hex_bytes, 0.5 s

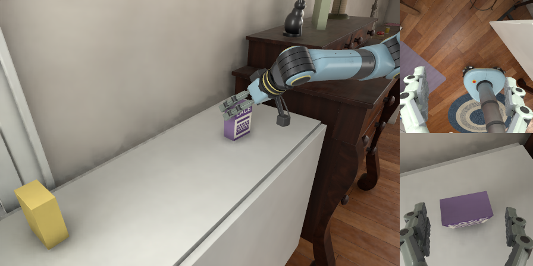R 112 343 733, -40 70 59, 83 0 56, 104. L -72 261 -53, 0 100 0, -8 0 100, 104. Camera 1304, -1 50 87, 100 1 0

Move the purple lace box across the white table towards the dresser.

8597FA35A7FD8747F6000800800800800800800000
